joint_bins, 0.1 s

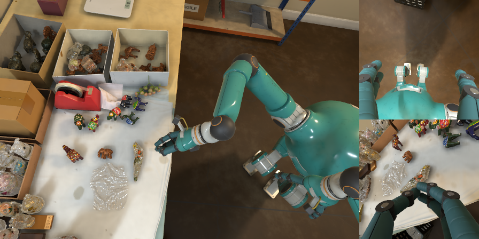R joints 24 131 38 91 -98 80 17, 665 -452 92, 57 -43 -70, -82 -35 -46, 0, tips 0 -6 145, 12 4 146, -12 4 147. L joints 167 35 -63 80 -59 115 3, 436 -56 131, 0 0 -100, 0 -100 0, 126, tips 0 75 145, 12 -74 147, -12 -74 147. Torso joints 90. Camera 830 -296 825, -35 -24 -91, -75 65 12

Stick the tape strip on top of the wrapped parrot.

125 128 125 132 118 121 136 0 128 128 128 128 128 128 128 128 128 128 128 128 128 128 128 128 255 128 128 128 128 128 128 128 128 128 128
